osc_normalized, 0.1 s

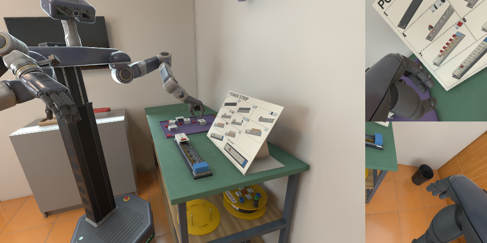R 321 -260 313, 0 0 -100, 98 17 0, 96, tips 15 -12 123, 21 106 124, 4 106 125, -13 107 122, -28 104 102. L 466 369 136, 7 10 -99, -72 -68 -12, 15, tips 15 -32 124, 24 -62 126, 6 -61 125, -10 -40 66, -21 -39 60. Base. Camera 911 -516 454, -50 80 -33, 86 51 -6

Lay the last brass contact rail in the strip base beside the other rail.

[0.000, 0.000, 0.000, 0.000, 0.000, 0.000, -1.00, 0.000, 0.000, 0.000, 0.000, 0.000, 0.000, 0.000, 0.000, 0.000, 0.000, 0.000, 0.000, 0.000, 0.000, 0.000, -0.020, 0.145, -0.002, 0.000, 0.000, 0.000, 0.70, 0.000, 0.000, 0.000, 0.000, 0.000, 0.000, 0.000, 0.000, 0.000, 0.000, 0.000, 0.000, 0.000, 0.000, 0.000, 0.000, 0.000, 0.000]
